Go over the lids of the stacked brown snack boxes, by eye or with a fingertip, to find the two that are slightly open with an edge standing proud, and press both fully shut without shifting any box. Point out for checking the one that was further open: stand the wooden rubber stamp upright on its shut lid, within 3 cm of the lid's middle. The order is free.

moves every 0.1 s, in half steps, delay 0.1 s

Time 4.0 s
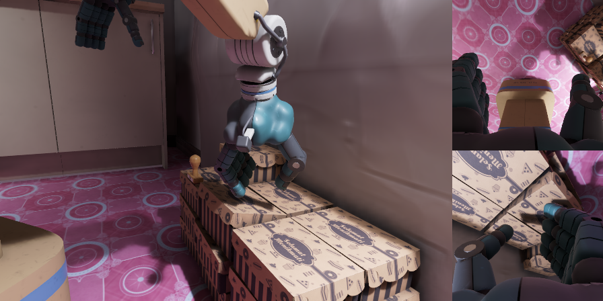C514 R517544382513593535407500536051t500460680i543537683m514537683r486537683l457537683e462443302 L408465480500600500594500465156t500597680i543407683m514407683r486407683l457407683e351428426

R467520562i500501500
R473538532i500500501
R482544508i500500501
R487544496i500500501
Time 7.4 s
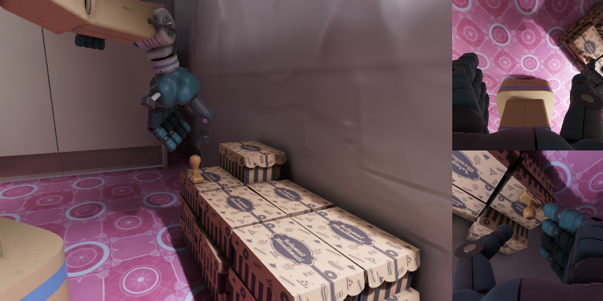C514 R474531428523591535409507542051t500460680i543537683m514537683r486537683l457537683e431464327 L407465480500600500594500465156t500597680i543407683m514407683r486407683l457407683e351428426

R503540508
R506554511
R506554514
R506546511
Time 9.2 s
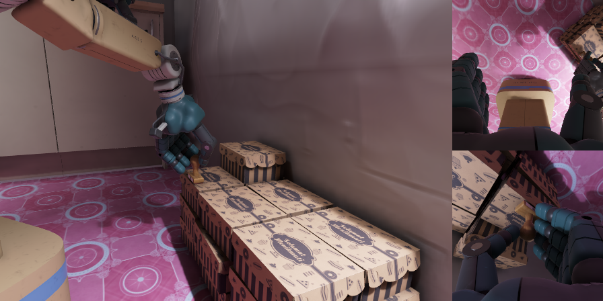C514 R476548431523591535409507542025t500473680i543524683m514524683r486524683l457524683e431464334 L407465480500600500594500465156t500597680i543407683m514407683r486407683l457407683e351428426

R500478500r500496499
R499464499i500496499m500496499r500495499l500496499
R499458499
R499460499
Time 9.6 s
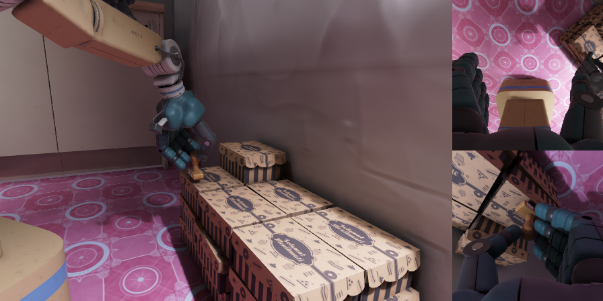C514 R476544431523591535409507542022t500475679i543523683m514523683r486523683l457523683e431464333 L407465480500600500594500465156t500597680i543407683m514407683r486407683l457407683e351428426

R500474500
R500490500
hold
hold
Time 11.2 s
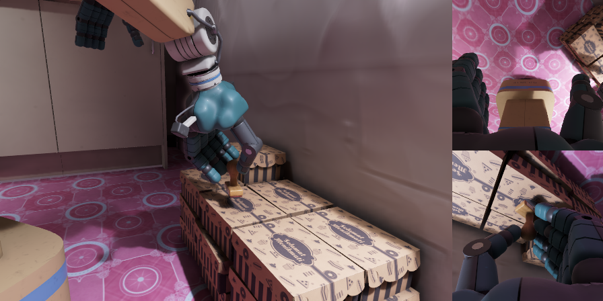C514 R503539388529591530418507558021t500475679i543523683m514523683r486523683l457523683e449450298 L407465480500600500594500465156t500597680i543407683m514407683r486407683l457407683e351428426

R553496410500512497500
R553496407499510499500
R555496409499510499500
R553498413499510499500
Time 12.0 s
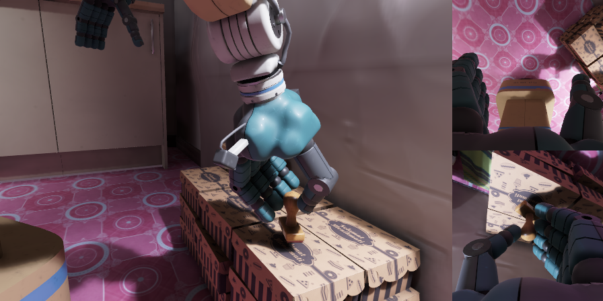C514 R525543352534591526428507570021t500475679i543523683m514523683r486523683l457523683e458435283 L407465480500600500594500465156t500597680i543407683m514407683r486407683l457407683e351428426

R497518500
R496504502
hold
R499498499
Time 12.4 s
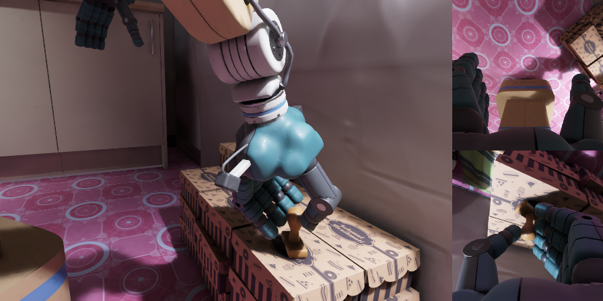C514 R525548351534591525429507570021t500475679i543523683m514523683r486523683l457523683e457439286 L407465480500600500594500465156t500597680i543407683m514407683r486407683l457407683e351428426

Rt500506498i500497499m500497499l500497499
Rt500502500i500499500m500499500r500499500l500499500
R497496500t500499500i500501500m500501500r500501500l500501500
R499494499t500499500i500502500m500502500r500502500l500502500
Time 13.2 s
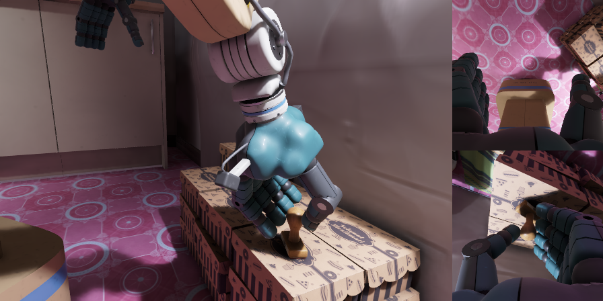C514 R526548351534591525429508570026t500473680i543525683m514525683r486525683l457525683e457438286 L407465480500600500594500465156t500597680i543407683m514407683r486407683l457407683e351428426

R490458493t500483500i500515500m500515500r500516500l500515500
R487440493t500480500i500518500m500518500r500518500l500518500
R487428499t500481500i500517500m500517500r500517500l500517500
R497428521i500511500m500511500l500511500
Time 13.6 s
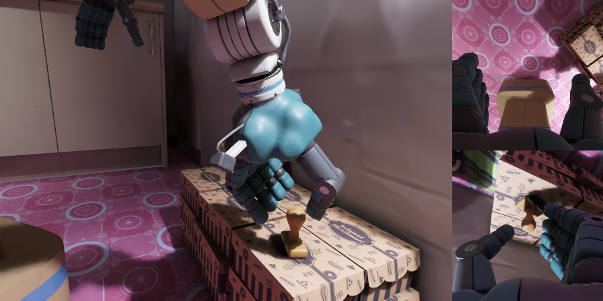C514 R524540350534591525429507570055t500459680i543540683m514540683r486540683l457540683e458432280 L407465480500600500594500465156t500597680i543407683m514407683r486407683l457407683e351428426

R509436544r500506500
R513452548
R511468538
R505482521
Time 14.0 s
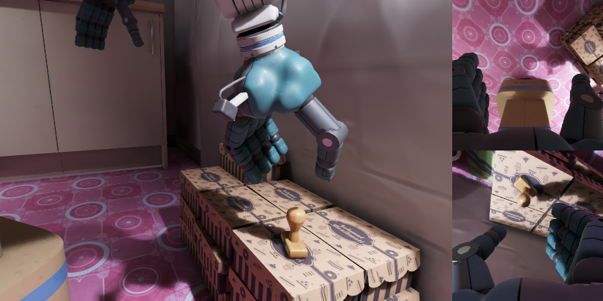C514 R524527357534591525429507570077t500447680i543551683m514551683r486551683l457551683e465425279 L407465480500600500594500465156t500597680i543407683m514407683r486407683l457407683e351428426

hold
hold
hold
hold
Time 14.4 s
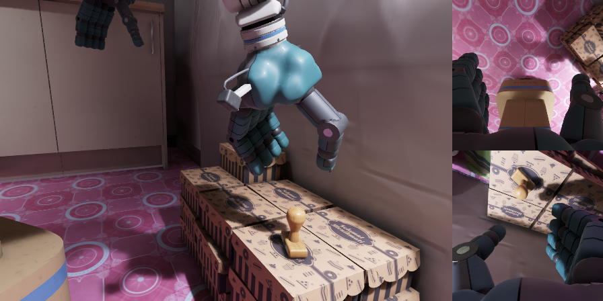C514 R525525359534591525429507570078t500446680i543551683m514551683r486551683l457551683e466424280 L407465480500600500594500465156t500597680i543407683m514407683r486407683l457407683e351428426

hold
hold
hold
hold
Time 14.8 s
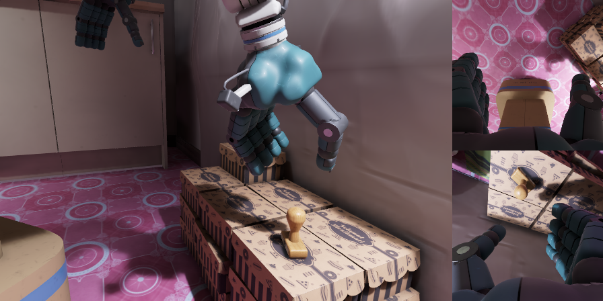C514 R525525359534591525429507570078t500446680i543551683m514551683r486551683l457551683e466424280 L407465480500600500594500465156t500597680i543407683m514407683r486407683l457407683e351428426

hold
hold
hold
hold
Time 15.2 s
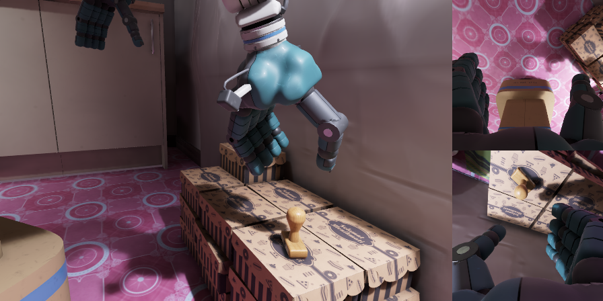C514 R525525359534591525429507570079t500446680i543551683m514551683r486551683l457551683e466424280 L407465480500600500594500465156t500597680i543407683m514407683r486407683l457407683e351428426

done
